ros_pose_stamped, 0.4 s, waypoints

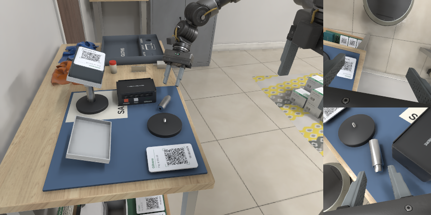R 453 -507 78, 38 58 -72, 83 -56 -2, 39. L 312 -54 323, 0 0 -100, 0 100 0, 110. Base. Camera 641 269 546, -15 -79 -60, -98 18 2
right_pose: {position: {x: 0.4532, y: -0.5074, z: 0.0780}, orientation: {x: -0.822, y: -0.432, z: -0.325, w: 0.180}}
right_gripper: {position: 0.0393}
left_pose: {position: {x: 0.3119, y: -0.0543, z: 0.3231}, orientation: {x: 0.000, y: 1.000, z: 0.000, w: 0.000}}
left_gripper: {position: 0.1100}
base: {forward: 0.0000, left: 0.0000, turn_left: 0.000}

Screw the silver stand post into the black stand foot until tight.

right_pose: {position: {x: 0.4828, y: -0.4620, z: 0.0252}, orientation: {x: -0.815, y: -0.434, z: -0.339, w: 0.178}}
left_pose: {position: {x: 0.3125, y: -0.0537, z: 0.3229}, orientation: {x: 0.000, y: 1.000, z: 0.000, w: 0.000}}
base: {forward: -0.0001, left: 0.0000, turn_left: 0.000}
